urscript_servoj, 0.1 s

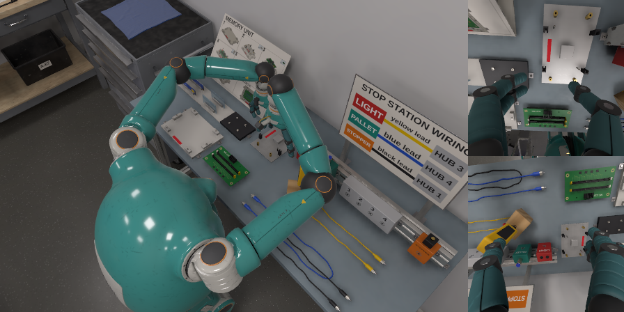R joints 101 27 -51 82 92 -113 -13, 439 18 260, 0 0 -100, 0 100 0, 126, tips 0 -75 146, 12 74 147, -12 74 147. L joints 96 54 -82 78 -80 85 -44, 546 208 129, 0 1 -100, 4 -100 -1, 66, tips 0 45 146, 12 -38 147, -12 -38 147. Torso joints 483. Base. Camera -109 -533 1206, 34 50 -80, 79 -61 -4
servoj([1.7548, 0.4664, -0.8896, 1.4295, 1.6047, -1.9701, -0.2211]) # right
rq_move(0) # right
set_thumb([0.000, -0.075, 0.146]) # right
set_index([0.012, 0.074, 0.147]) # right
set_middle([-0.012, 0.074, 0.147]) # right
servoj([1.6829, 0.9486, -1.4290, 1.3636, -1.4032, 1.4919, -0.7754]) # left
rq_move(122) # left
set_thumb([0.000, 0.045, 0.146]) # left
set_index([0.012, -0.038, 0.147]) # left
set_middle([-0.012, -0.038, 0.147]) # left
set_torso([0.483])
set_base([0.000, 0.000, 0.0000])

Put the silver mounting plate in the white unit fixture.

servoj([1.6798, 0.7924, -1.4365, 1.1792, -1.4262, 1.4721, -0.8036]) # left
rq_move(139) # left
set_thumb([0.000, 0.040, 0.146]) # left
set_index([0.012, -0.035, 0.146]) # left
set_middle([-0.012, -0.035, 0.146]) # left
